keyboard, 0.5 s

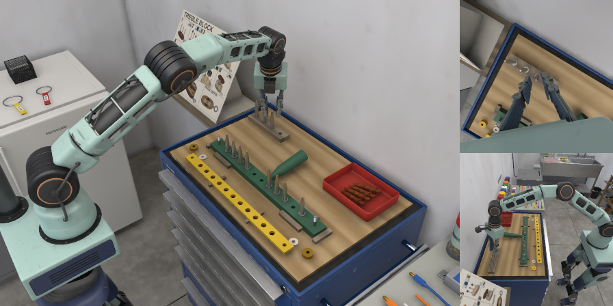R 90 804 1211, 4 97 26, 99 0 -17, 27. Base. Camera 905, -4 63 78, 100 6 0

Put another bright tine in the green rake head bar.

> f18 x27
